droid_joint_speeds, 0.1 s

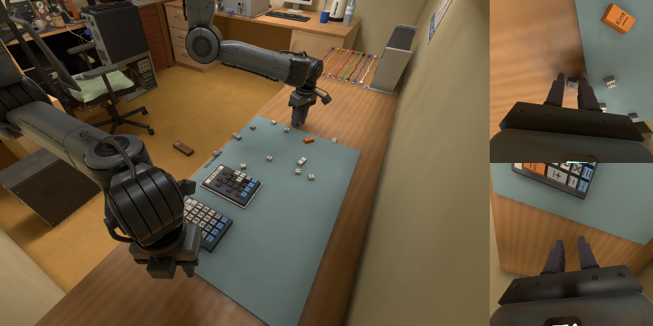R joints -14 2 -1 108 19 -95 43, 348 -271 100, 0 0 -100, 87 49 0, 28. L joints -2 -10 28 88 46 -79 81, 326 404 21, 0 0 -100, -42 -91 0, 28. Torso joints 626. Base. Camera 526 -348 537, -35 61 -71, 85 52 2

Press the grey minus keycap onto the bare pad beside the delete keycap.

[0.00, 0.00, 0.00, 0.00, 0.00, 0.00, 0.00, 0.70, 0.05, 0.03, 0.04, -0.05, -0.03, 0.00, -0.01, 0.70, 0.000, 0.000, 0.000, 0.00]
